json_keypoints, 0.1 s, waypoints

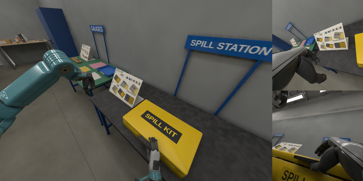R 380 -21 105, 91 29 -31, 39 -26 88, 35, tips 15 21 124, 21 71 125, 4 72 126. L 476 338 393, 0 0 -100, -97 -26 0, 47, tips 15 -16 124, 21 -77 125, 4 -78 125. Base. Camera 115 15 702, 79 14 -60, 17 -99 0
{"right": {"points": [271.7, -55.8, 142.3, 369.5, -14.2, 80.2, 391.1, -28.7, 129.0], "thumb": [14.6, 20.9, 124.5], "index": [21.0, 70.7, 124.9], "middle": [4.3, 71.8, 125.7]}, "left": {"points": [476.3, 338.9, 512.8, 443.9, 330.0, 392.9, 508.3, 347.0, 392.7], "thumb": [15.1, -16.1, 124.2], "index": [21.1, -77.4, 125.3], "middle": [4.1, -78.0, 125.3]}, "base": [0.0, 0.0, 0.000]}

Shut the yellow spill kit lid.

{"right": {"points": [271.8, -55.9, 142.9, 372.5, -16.3, 87.4, 388.1, -26.8, 122.5], "thumb": [15.9, 25.9, 124.7]}, "left": {"points": [476.2, 338.3, 512.7, 443.6, 330.0, 392.7, 508.6, 346.8, 392.6], "thumb": [15.2, -15.4, 124.3], "index": [21.1, -77.6, 125.4], "middle": [4.1, -77.1, 125.2]}, "base": [0.0, 0.0, 0.001]}
